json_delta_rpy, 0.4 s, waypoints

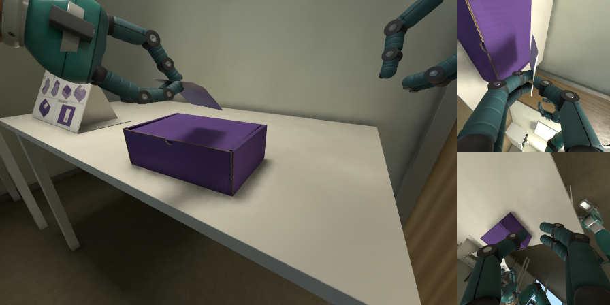R 469 -233 193, 19 36 -92, -86 -40 -33, 19, tips 0 -19 145, 12 18 146, -12 18 147. L 497 86 182, 59 -70 -40, 39 -19 90, 0, tips 0 6 146, 12 -6 146, -12 -9 146. Base. Head 0 24. Camera 193 0 201, 91 0 -41, 0 -100 0

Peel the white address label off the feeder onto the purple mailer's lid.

{"right": {"position": {"x": 39.6, "y": 86.0, "z": -19.6}, "rotation": {"roll": 3.0, "pitch": 10.9, "yaw": -17.9}, "grip": 0.17, "thumb": {"thumb_x": 0.0, "thumb_y": -0.7, "thumb_z": 0.2}, "index": {"index_x": 0.0, "index_y": 1.5, "index_z": 0.4}, "middle": {"middle_x": 0.0, "middle_y": 0.7, "middle_z": 0.2}}, "left": {"position": {"x": 42.2, "y": -8.7, "z": -43.4}, "rotation": {"roll": 2.4, "pitch": 2.9, "yaw": 0.0}, "thumb": {"thumb_x": 0.0, "thumb_y": -9.1, "thumb_z": -4.0}, "index": {"index_x": 0.0, "index_y": 8.3, "index_z": -4.0}, "middle": {"middle_x": 0.0, "middle_y": 6.2, "middle_z": -2.8}}, "base": {"forward": 0.0, "left": -0.1, "turn_left": 0.0}}
